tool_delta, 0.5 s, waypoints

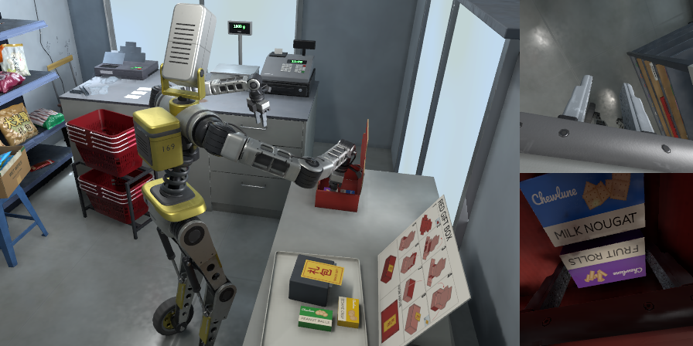R 289 920 1463, -17 98 4, -21 0 -98, 93. L 15 799 1899, 15 98 14, 64 1 -77, 36. Base. Camera 1801, 1 49 87, 100 -1 0

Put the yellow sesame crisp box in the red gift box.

R489502434500500500500 B500500500
